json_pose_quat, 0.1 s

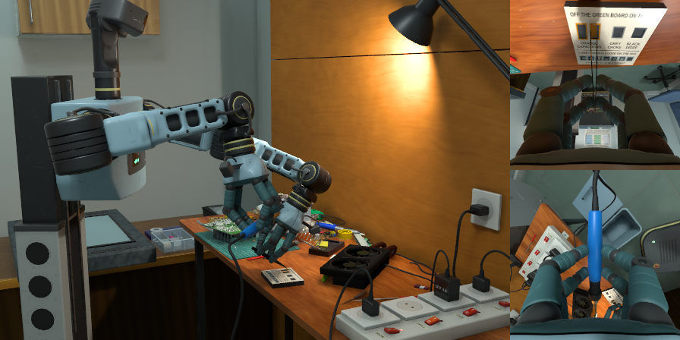R 418 -354 224, 20 -17 -96, -92 31 -25, 13, tips 19 -14 131, 19 15 130, -19 15 130, -19 -15 130. L 438 -55 69, -55 -17 -82, 30 -96 0, 3, tips 19 9 132, 19 -11 131, -19 -8 132, -19 8 132. Base. Camera 437 -1431 517, -2 98 -17, 100 1 -1
{"right": {"position": [0.418, -0.354, 0.224], "rotation": [0.033, -0.573, 0.809, -0.129], "gripper": 0.013, "thumb": [0.019, -0.014, 0.131], "index": [0.019, 0.015, 0.130], "middle": [-0.019, 0.015, 0.130], "ring": [-0.019, -0.015, 0.130]}, "left": {"position": [0.438, -0.055, 0.069], "rotation": [0.043, 0.943, 0.143, -0.299], "gripper": 0.003, "thumb": [0.019, 0.009, 0.132], "index": [0.019, -0.011, 0.131], "middle": [-0.019, -0.008, 0.132], "ring": [-0.019, 0.008, 0.132]}, "base": [0.000, 0.000, 0.000]}

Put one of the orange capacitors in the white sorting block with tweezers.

{"right": {"position": [0.418, -0.354, 0.225], "rotation": [0.033, -0.573, 0.808, -0.130], "gripper": 0.000, "thumb": [0.019, 0.009, 0.119], "index": [0.019, -0.024, 0.102], "middle": [-0.018, -0.024, 0.104], "ring": [-0.019, 0.023, 0.101]}, "left": {"position": [0.435, -0.056, 0.063], "rotation": [0.046, 0.944, 0.142, -0.295], "gripper": 0.000, "thumb": [0.019, 0.007, 0.131], "index": [0.019, -0.009, 0.130], "middle": [-0.019, -0.002, 0.129], "ring": [-0.019, 0.001, 0.128]}}
